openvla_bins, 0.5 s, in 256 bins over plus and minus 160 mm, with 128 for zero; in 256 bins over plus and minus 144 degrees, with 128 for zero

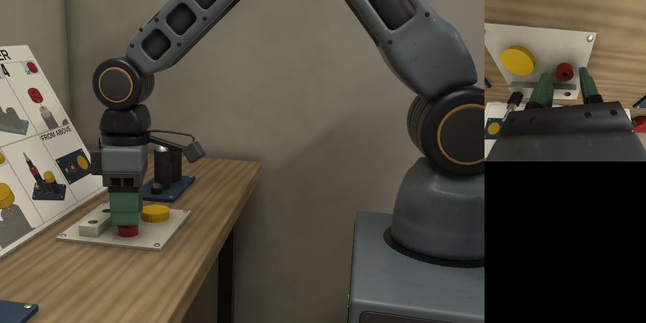R -170 72 789, -3 97 25, 8 25 -97, 46. Camera 318, 3 -97 -25

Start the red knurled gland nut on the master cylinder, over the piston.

127 145 133 128 128 128 124
